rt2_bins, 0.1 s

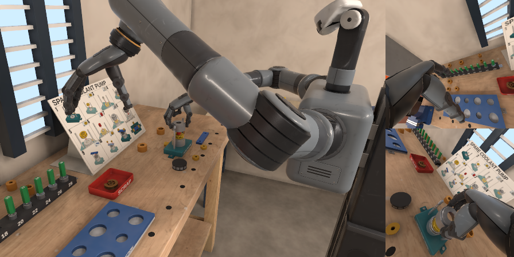R 600 -97 119, 0 1 -100, 79 62 0, 50, tips 16 13 124, 27 81 125, 6 79 125, -13 42 57. L 516 416 373, 0 0 -100, -79 -61 0, 96, tips 17 13 122, 29 -106 123, 6 -107 125, -18 -107 121. Base. Camera 68 860 588, 40 -82 -41, -89 -45 5

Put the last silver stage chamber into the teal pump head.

0 127 127 122 128 128 128 162 128 128 128 128 128 128 128 128 128 128 128 128 128 128 128 128 128 128 0 128 128 128 128 128 128 128 128 128 128 128 128 128 128 128
